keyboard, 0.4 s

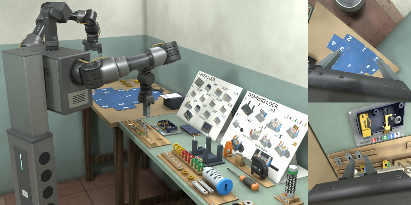R -43 735 2014, 0 100 0, 42 0 -91, 28. L -380 521 2410, 0 100 0, -77 0 64, 110. Base. Camera 1609, 0 31 95, 100 0 0

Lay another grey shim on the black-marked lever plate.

R> a10 f9
